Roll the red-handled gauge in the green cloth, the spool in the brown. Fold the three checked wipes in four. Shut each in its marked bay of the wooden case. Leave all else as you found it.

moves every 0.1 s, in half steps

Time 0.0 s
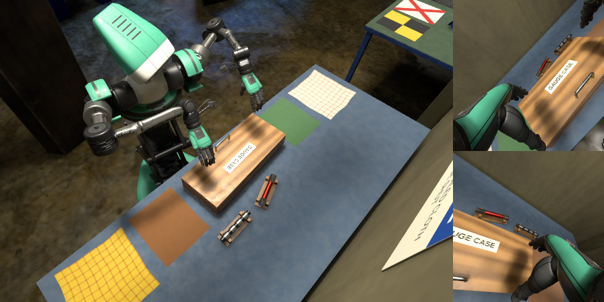C555 R481758428499600501553501415096t515488623i521606624m504606625r487607622l472604602e395704404 L529749496500600501447499585096t515512623i521394624m504394625r487393622l472396602e491720594

hold
B502501506
B506503521
B511506539
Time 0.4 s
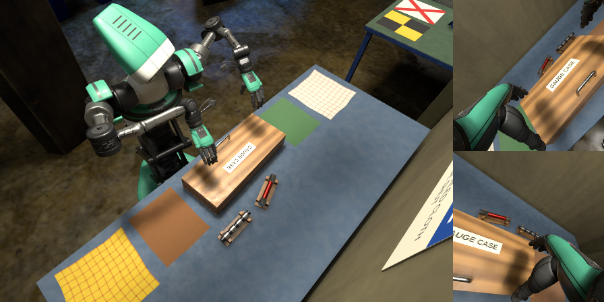C555 R485757430500600501556501417096t515488623i521606624m504606625r487607622l472604602e399704403 L530749500500600501443500582096t515512623i521394624m504394625r487393622l472396602e490720595

L504502499 B514508553
B516510559
B515509556
B512507544
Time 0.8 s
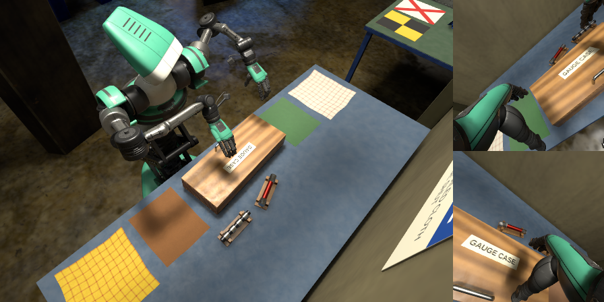C555 R504758440499600501569501427096t515488623i521606624m504606625r487607622l472604602e421704400 L538750515500600501431499573096t515512623i521394624m504394625r487393622l472396602e481720604

B507504526
hold
hold
hold
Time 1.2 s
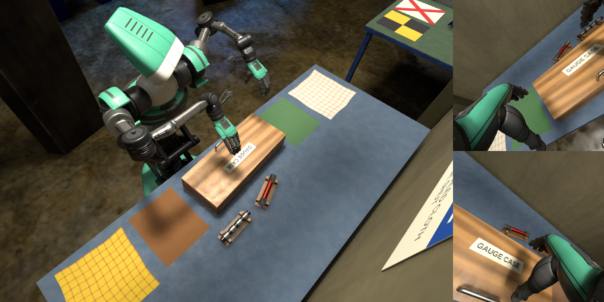C555 R506758442499600500571501429096t515488623i521606624m504606625r487607622l472604602e428704400 L538749519500600501429500571096t515512623i521394624m504394625r487393622l472396602e479720606

hold
hold
hold
R498502504503500500500
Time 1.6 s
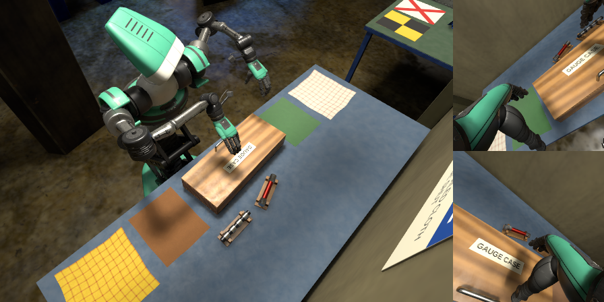C555 R507758442499600501571501429096t515488623i521606624m504606625r487607622l472604602e428704400 L538749519500600501429499571096t515512623i521394624m504394625r487393622l472396602e479720606

R496508508507498502500
R495516517512496506500e497502497
R494522528520494509500e497502497
R490528539527494511500e500508497
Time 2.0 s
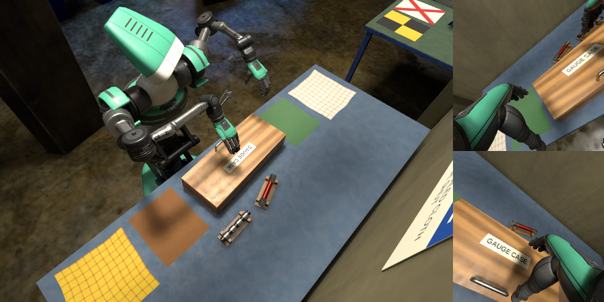C555 R505761447494599511572512432096t515488623i521606624m504606625r487607622l472604602e428705399 L538749519500600501429499571096t515512623i521394624m504394625r487393622l472396602e479720606

R486532550536494512500e498512494
R484532559544492513500e497516493
R484526569551494515500e498518491
R483520578559496516500e498520491
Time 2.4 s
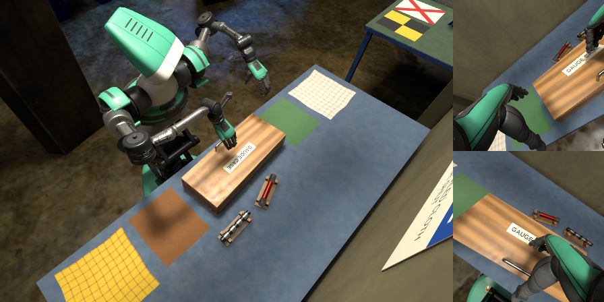C555 R502767461484590541572539443096t515488623i521606624m504606625r487607622l472604602e428708398 L538749519500600501429499571096t515512623i521394624m504394625r487393622l472396602e479720606

R485510587567500516500e497524490
R492494589573504513500e493522488
R501478587577510512500e493524488
R512462578581518511500e493528488
